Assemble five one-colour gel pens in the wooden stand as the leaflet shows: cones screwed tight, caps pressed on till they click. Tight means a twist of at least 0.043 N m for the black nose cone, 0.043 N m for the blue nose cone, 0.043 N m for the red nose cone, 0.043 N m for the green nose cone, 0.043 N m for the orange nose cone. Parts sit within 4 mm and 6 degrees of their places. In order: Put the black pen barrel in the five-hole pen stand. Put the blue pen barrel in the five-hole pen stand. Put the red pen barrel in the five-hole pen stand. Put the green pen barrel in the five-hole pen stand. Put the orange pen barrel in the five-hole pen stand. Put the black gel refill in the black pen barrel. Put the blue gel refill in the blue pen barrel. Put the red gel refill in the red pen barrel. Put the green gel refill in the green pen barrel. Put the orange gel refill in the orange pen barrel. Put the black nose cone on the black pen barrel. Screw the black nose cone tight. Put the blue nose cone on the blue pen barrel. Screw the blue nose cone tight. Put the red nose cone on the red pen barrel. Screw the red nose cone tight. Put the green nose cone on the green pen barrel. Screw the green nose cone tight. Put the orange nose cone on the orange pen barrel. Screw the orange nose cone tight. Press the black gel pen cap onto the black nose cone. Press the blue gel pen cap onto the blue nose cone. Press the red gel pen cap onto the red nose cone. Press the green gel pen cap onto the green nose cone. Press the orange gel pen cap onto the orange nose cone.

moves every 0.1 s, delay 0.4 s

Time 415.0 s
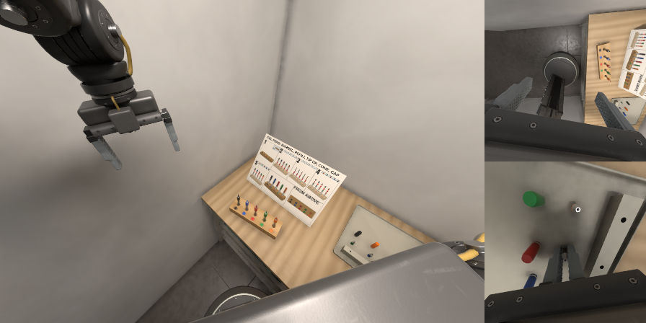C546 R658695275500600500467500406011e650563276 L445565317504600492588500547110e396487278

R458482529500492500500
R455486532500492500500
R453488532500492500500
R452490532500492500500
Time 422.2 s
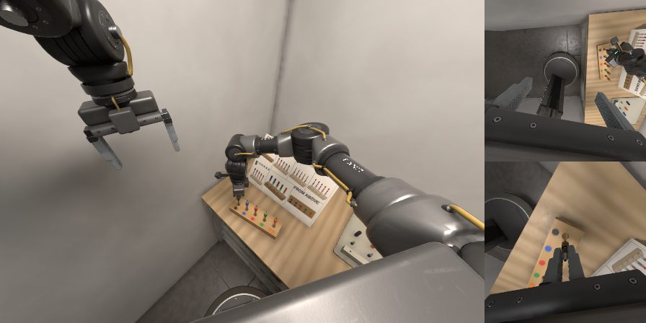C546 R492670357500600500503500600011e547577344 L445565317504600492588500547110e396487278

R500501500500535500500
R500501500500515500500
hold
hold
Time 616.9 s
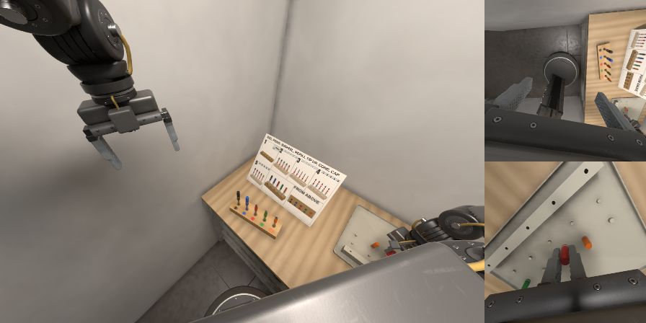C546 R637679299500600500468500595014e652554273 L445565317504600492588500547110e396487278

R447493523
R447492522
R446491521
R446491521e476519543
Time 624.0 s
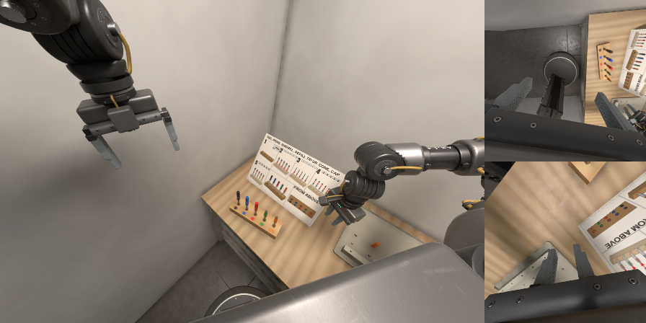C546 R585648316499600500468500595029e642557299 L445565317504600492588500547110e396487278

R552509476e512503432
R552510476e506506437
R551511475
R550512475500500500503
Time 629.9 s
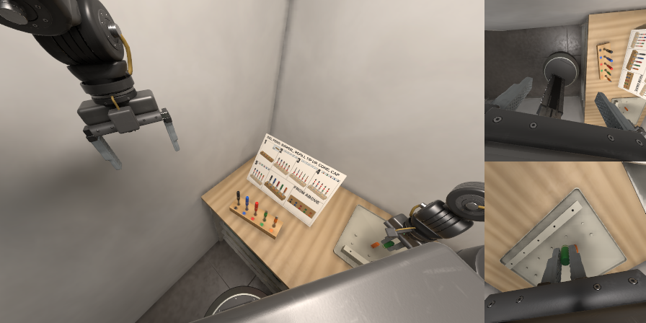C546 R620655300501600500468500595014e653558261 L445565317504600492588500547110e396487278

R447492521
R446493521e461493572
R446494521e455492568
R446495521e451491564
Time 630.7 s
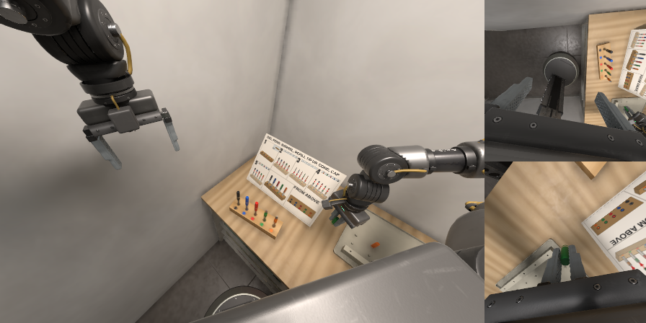C546 R577648318500600500468500595014e629554317 L445565317504600492588500547110e396487278

R445504517
R445506517e444502527
R446510516e445504522
R448514515
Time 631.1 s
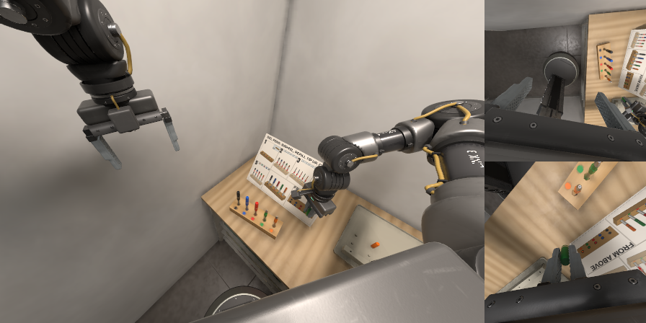C546 R555648326500600500468500595014e606554335 L445565317504600492588500547110e396487278

R460519511
R474520507
R489514503
hold
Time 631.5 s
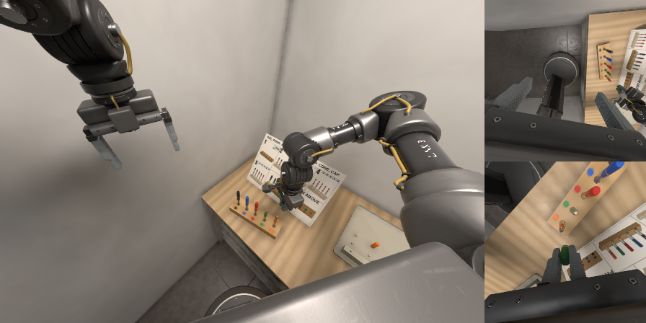C546 R535650332500600500468500595014e588555343 L445565317504600492588500547110e396487278

hold
hold
hold
R499507500
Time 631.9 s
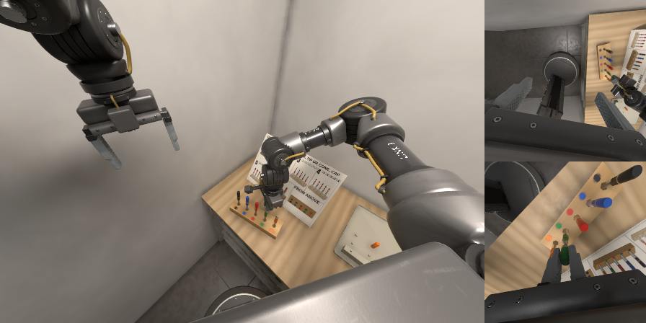C546 R523657336500600500468500595014e576561346 L445565317504600492588500547110e397487278

R500514500500500501500
R500519500
R501519500
R500514500
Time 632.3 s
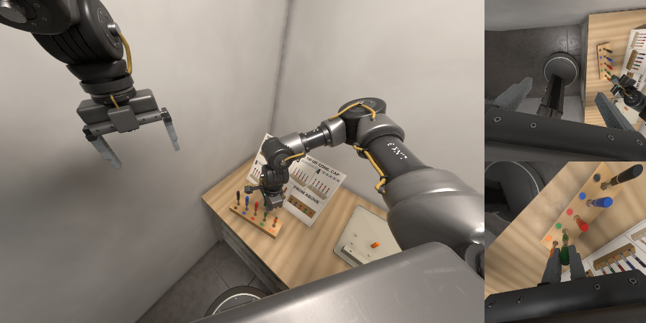C546 R523657336500600500468500595014e576561346 L445565317504600492588500547110e396487278

R500509499
R499506500
R500507499
R500506500
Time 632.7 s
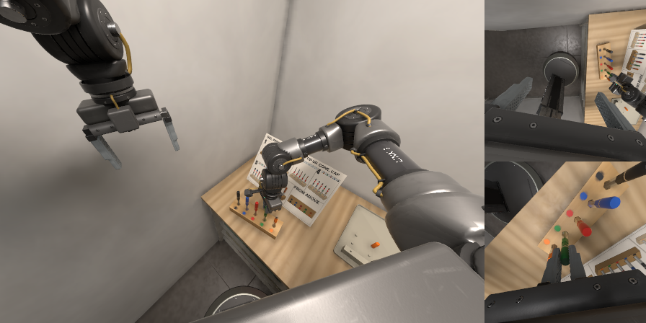C546 R523664336499600500468500595014e576566346 L445565317504600492588500547110e396487278

R500506500
R500505500
hold
hold
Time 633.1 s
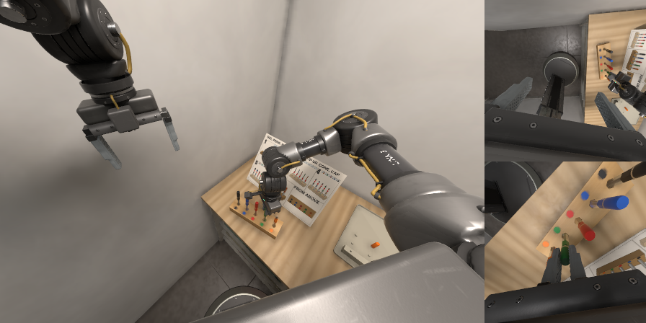C546 R523667336499600500468500595014e576569345 L445565317504600492588500547110e396487278

hold
R501502500
R501500500500500500514
R500500500
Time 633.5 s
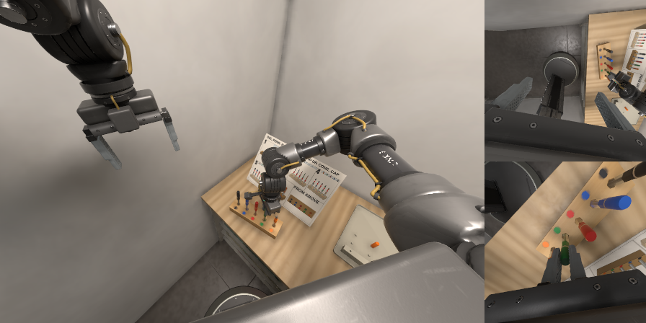C546 R523668336499600500468500595014e576569346 L445565317504600492588500547110e396487279

hold
hold
hold
hold
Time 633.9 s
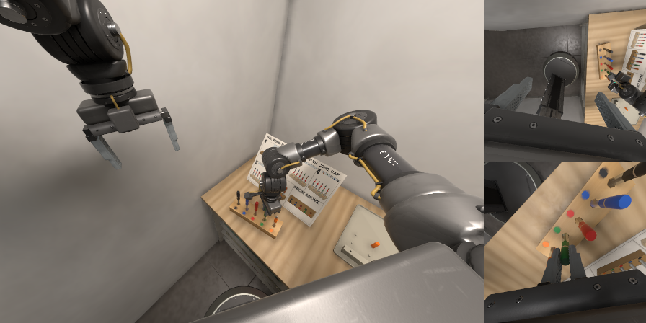C546 R523668336500600500468500595018e576569345 L445565317504600492588500547110e396487278

hold
R500486500e503487502
R502473500e505479502
R512471497500496500500e514476500
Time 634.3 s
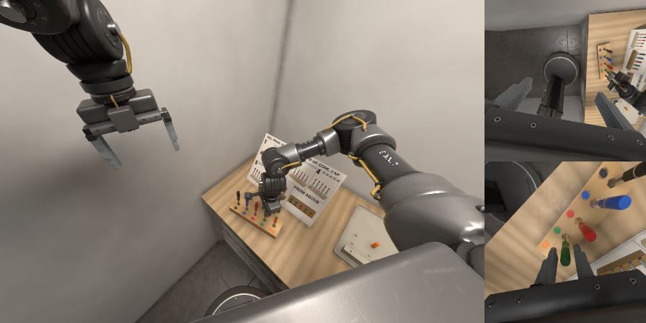C546 R523668336499600500468500595028e576569345 L445565317504600492588500547110e396487278

R525478494500491500500
R540488491499487500500
R550497489499486500504
R555503487500486500500
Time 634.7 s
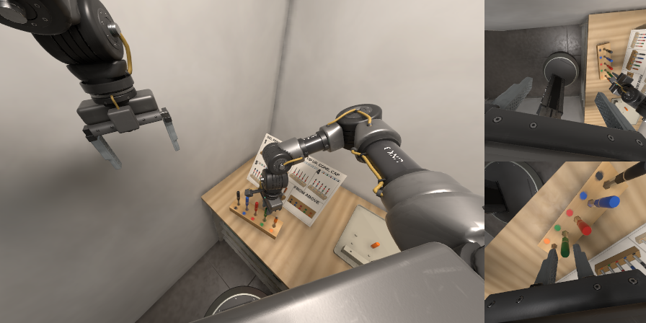C546 R525660335499600500466499594028e578562346 L445565317504600492588500547110e397487278

R554505487500487500500
R554507487500487499500e553499473
R554508487500487499500
R553508487500487500500
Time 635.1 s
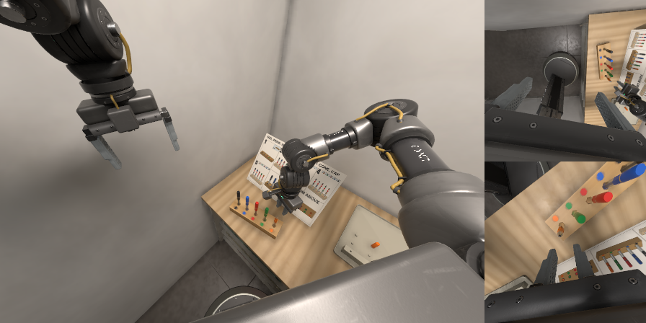C546 R543657331499600500449500586032e597560340 L445565317504600492588500547110e396487278

R554509487500487500500
R554510487500488500503
R554510487500488500500
R553510487500488500500
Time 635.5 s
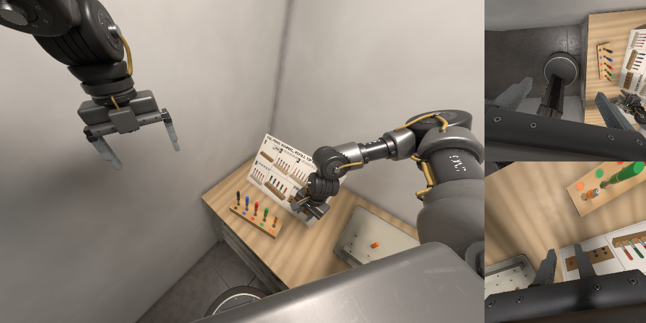C546 R565661326499600500434500576032e619561327 L445565317504600492588500547110e396487278

R553510488500487499497
R552510488501487499500
R554510488501487500500
R554511487500488500500
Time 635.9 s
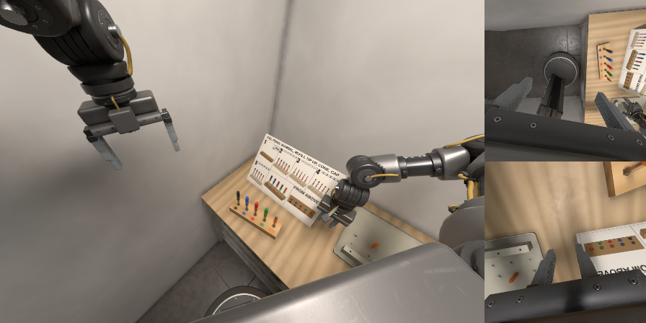C546 R587665321499600499422500563035e637561307 L445565317504600492588500547110e396487278

R554512488500488500500
R553513488500487500500
R553514488501487500500
R551516489501487499500
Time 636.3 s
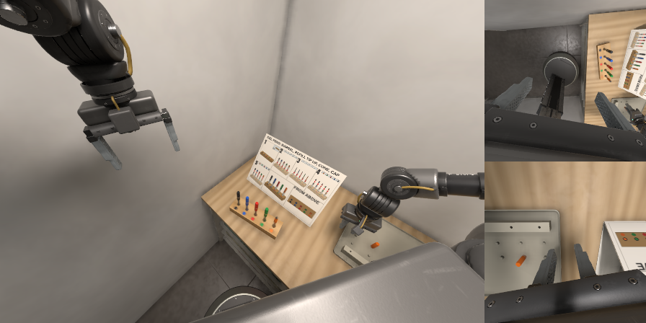C546 R606669316500600500413500550032e645561292 L445565317504600492588500547110e396487278

R549519489500487499500
R537521493500489500500
R525521496501491500500
R511513498
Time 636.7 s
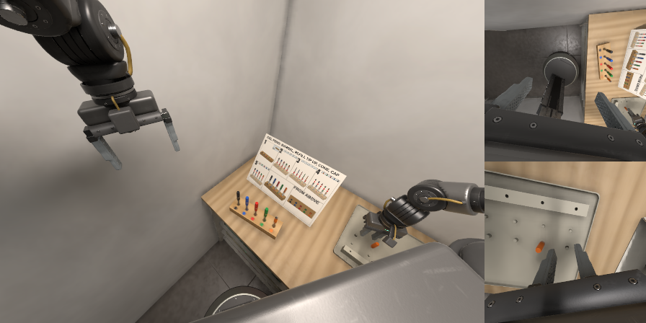C546 R631675311500600500405500532032e651558276 L445565317504600492588500547110e396487278

hold
hold
hold
hold
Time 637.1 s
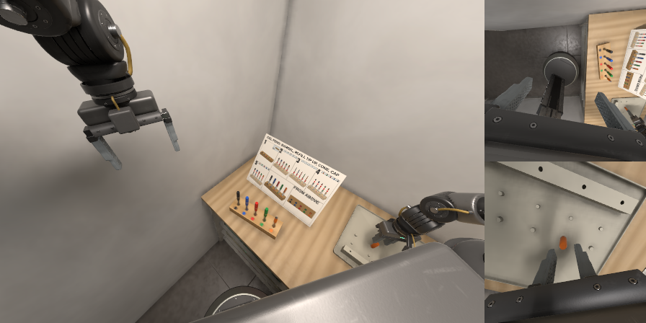C546 R642683309500600500402500520032e650559277 L445565317504600492588500547110e396487278

hold
R500509501
R500518501
R499523500
